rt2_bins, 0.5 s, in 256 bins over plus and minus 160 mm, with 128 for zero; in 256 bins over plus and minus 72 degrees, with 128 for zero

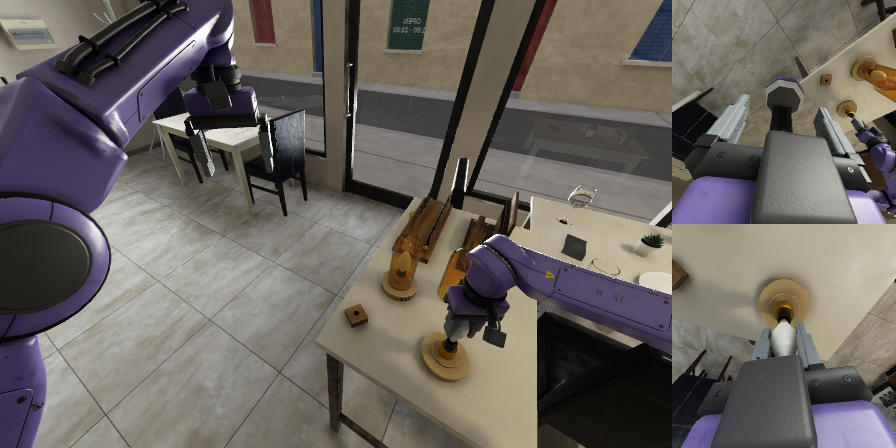R 375 -323 138, 0 1 -100, -18 -98 -1, 33. L 579 90 455, 0 0 -100, 0 -100 0, 94. Base. Camera 135 -14 657, 77 -12 -62, -16 -99 0

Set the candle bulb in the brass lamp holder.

0 128 127 125 128 128 128 175 128 128 128 128 128 128 0 128 128 128
